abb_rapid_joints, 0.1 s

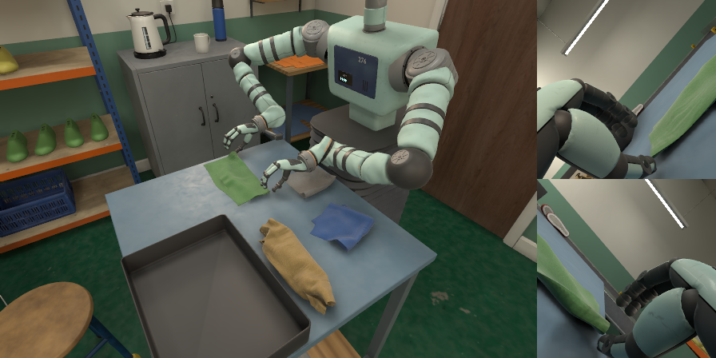R joints 70 55 -102 125 7 -107 148, 496 -149 30, 67 0 -75, 74 7 66, 32, tips 13 17 104, 18 62 105, 4 61 105. L joints 64 46 -92 122 9 -110 140, 496 100 30, 67 0 -74, -74 7 -67, 31, tips 13 -17 105, 18 -61 106, 3 -61 105. Torso joints 202. Base. Camera 854 686 576, -41 -68 -60, -85 52 -1
T_ROB_R: MoveAbsJ [70.4,55.0,-101.8,125.3,7.4,-107.4,148.0], vmax, fine, tool0;
T_ROB_R: g_MoveTo 31.6;
T_ROB_R: Set_thumb [12.7,17.3,104.4];
T_ROB_R: Set_index [17.8,61.6,105.0];
T_ROB_R: Set_middle [3.9,61.4,105.2];
T_ROB_L: MoveAbsJ [64.4,46.5,-92.1,122.2,9.2,-110.5,140.2], vmax, fine, tool0;
T_ROB_L: g_MoveTo 31.5;
T_ROB_L: Set_thumb [12.9,-17.0,104.7];
T_ROB_L: Set_index [18.1,-61.4,105.6];
T_ROB_L: Set_middle [3.1,-60.8,105.3];
Set_torso [201.6];
Set_base [0.0,0.0,0.0];

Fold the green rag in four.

T_ROB_R: MoveAbsJ [70.1,56.5,-102.7,125.9,6.1,-106.9,148.6], vmax, fine, tool0;
T_ROB_R: g_MoveTo 31.5;
T_ROB_R: Set_thumb [12.7,17.4,104.4];
T_ROB_R: Set_index [17.8,61.5,105.0];
T_ROB_R: Set_middle [3.9,61.5,105.3];
T_ROB_L: MoveAbsJ [64.1,48.0,-92.8,123.2,8.4,-110.2,140.8], vmax, fine, tool0;
T_ROB_L: Set_thumb [13.1,-16.7,104.7];
T_ROB_L: Set_index [17.4,-61.9,105.1];
T_ROB_L: Set_middle [3.1,-60.9,105.3];
Set_base [0.1,0.0,0.0];
